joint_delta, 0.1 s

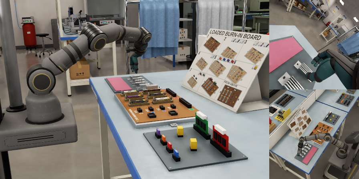R joints -5 51 40 56 4 63 -67, 515 323 851, 0 -1 -100, -6 100 -1, 29, tips 12 18 104, 17 59 105, 3 60 105. Torso joints 395. Base. Camera 119 -1230 1185, 24 94 -26, 97 -25 -3

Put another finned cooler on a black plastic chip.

R499504500502500494497501t500500500i500500500m500500500 B500500500
